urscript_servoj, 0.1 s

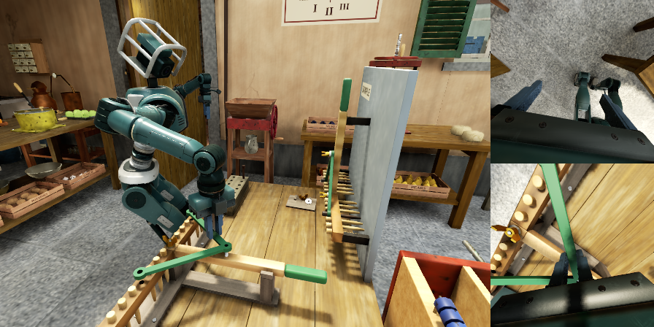R joints 58 117 -81 83 -73 73 33, 169 -698 150, 0 0 -100, 93 36 0, 17. L joints 92 74 -65 133 110 -109 63, 298 280 278, 0 0 -100, 0 -100 0, 110. Torso joints 336. Base. Camera 93 -1266 571, 26 89 -37, 96 -28 -1
servoj([1.0197, 2.0470, -1.4062, 1.4462, -1.2773, 1.2818, 0.5844]) # right
rq_move(216) # right
servoj([1.6134, 1.2896, -1.1423, 2.3258, 1.9174, -1.8992, 1.0988]) # left
rq_move(0) # left
set_torso([0.336])
set_base([0.000, 0.000, 0.0000])

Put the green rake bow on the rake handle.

servoj([1.0187, 2.0393, -1.4273, 1.4448, -1.2758, 1.2597, 0.5843]) # right
rq_move(254) # right
set_base([0.000, 0.000, -0.0002])
